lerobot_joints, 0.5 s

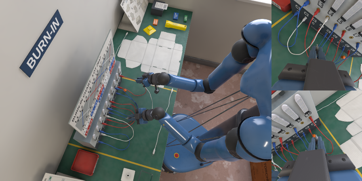R joints -16 -1 114 -21 -72 39, 559 -155 962, 70 -15 -70, -35 -92 -15, 11. L joints -24 -4 109 -26 -66 53, 540 103 918, 71 11 -69, 35 -91 22, 11. Torso joints 726. Base. Camera 437 434 2066, 10 -42 -90, -96 -27 2
{"right_j1.pos": -16.1, "right_j2.pos": -1.0, "right_j3.pos": 114.3, "right_j4.pos": -20.6, "right_j5.pos": -72.3, "right_j6.pos": 39.3, "right_grip.pos": 11, "left_j1.pos": -24.4, "left_j2.pos": -3.6, "left_j3.pos": 108.6, "left_j4.pos": -25.6, "left_j5.pos": -66.0, "left_j6.pos": 53.3, "left_grip.pos": 11, "t1.pos": 725.9, "forward.pos": 0.0, "left.pos": 0.0, "turn_left.pos": 0.0}

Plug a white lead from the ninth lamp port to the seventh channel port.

{"right_j1.pos": -7.4, "right_j2.pos": 5.0, "right_j3.pos": 108.1, "right_j4.pos": 1.8, "right_j5.pos": -66.9, "right_j6.pos": 14.0, "right_grip.pos": 0, "left_j1.pos": -24.4, "left_j2.pos": 5.0, "left_j3.pos": 97.3, "left_j4.pos": -8.4, "left_j5.pos": -55.5, "left_j6.pos": 35.5, "left_grip.pos": 0, "t1.pos": 725.8, "forward.pos": 0.0, "left.pos": -0.1, "turn_left.pos": 0.0}
